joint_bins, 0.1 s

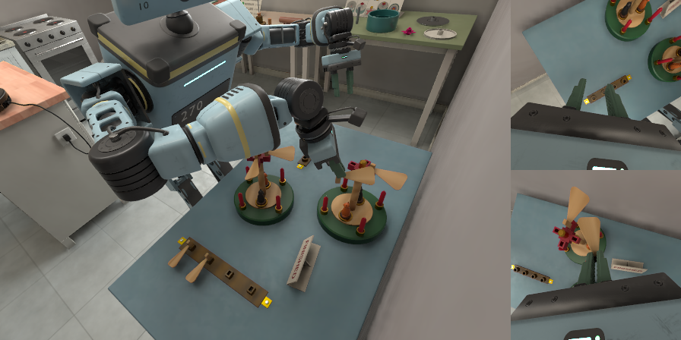R joints 122 26 -90 91 -99 71 37, 603 -58 264, 39 23 -89, 50 -86 0, 6. L joints 72 69 -32 124 -95 88 6, 455 312 242, 32 -27 -91, -65 -76 0, 36. Torso joints 431. Base. Camera 740 -487 700, -48 53 -70, 80 59 -10

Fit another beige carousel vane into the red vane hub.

127 123 131 119 135 128 109 0 128 128 128 128 128 128 128 83 128 128 128 128
